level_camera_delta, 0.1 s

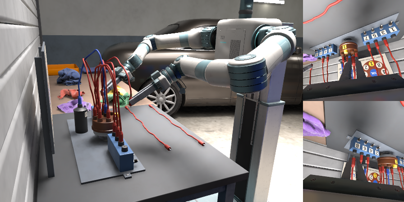R -250 324 1263, -60 56 -56, 69 2 -72, 14. L -74 287 973, -81 57 -11, 12 -2 -99, 14. Base. Camera 471, 1 28 96, 100 -2 0

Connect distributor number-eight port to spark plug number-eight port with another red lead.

R476513478496502501486 L447517500502498504486 B500500500
